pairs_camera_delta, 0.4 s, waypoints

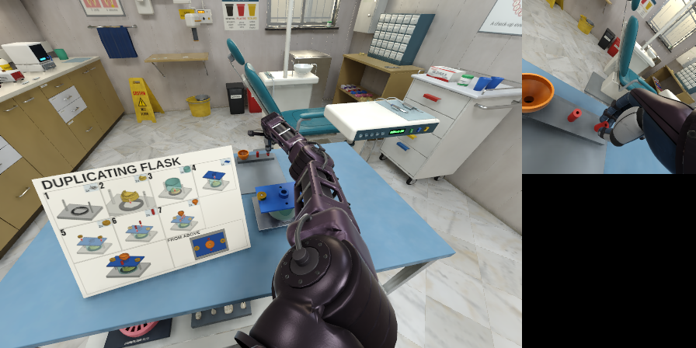R 33 -110 843, 0 75 66, 7 -66 75, 6, tips 13 28 104, 20 47 105, 6 46 106, -8 35 49, -18 34 44. Base. Head -57 41. Camera 530, 0 -75 -66

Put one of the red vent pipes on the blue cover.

position x=+1 y=-51 z=-53 rotation rx=-0.5 ry=-0.4 rz=-0.4 grip=-6 thumb thumb_x=+1 thumb_y=+10 thumb_z=-3 index index_x=-1 index_y=-6 index_z=-2 middle middle_x=+0 middle_y=-6 middle_z=-2 ring ring_x=+0 ring_y=+1 ring_z=-1 little little_x=+0 little_y=+1 little_z=-1 | base forward=+0 left=+0 turn_left=+0.0
